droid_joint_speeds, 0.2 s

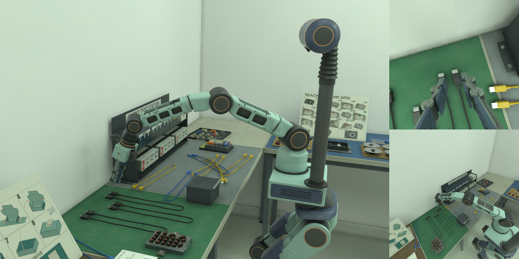R joints -29 58 -9 53 -3 50 27, 729 281 874, 36 -1 -93, -1 -100 1, 30. Torso joints 295. Base. Camera -80 1624 1536, 31 -91 -27, -95 -33 2

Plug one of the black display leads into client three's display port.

[0.01, -0.01, 0.01, 0.07, 0.00, -0.11, -0.03, 0.78, 0.000, 0.000, 0.000, 0.00]
